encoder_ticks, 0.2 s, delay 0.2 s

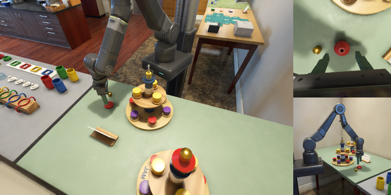R joints -2 51 91 0 38 42, 550 -45 70, 0 0 -100, 64 77 0, 70. Torso joints 458. Base. Camera 799 498 626, -51 -48 -72, -66 75 -3
2021,2628,3082,2047,2479,2528,70,458,0,0,2048

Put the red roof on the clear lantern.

2022,2675,3080,2047,2434,2527,70,458,0,0,2048
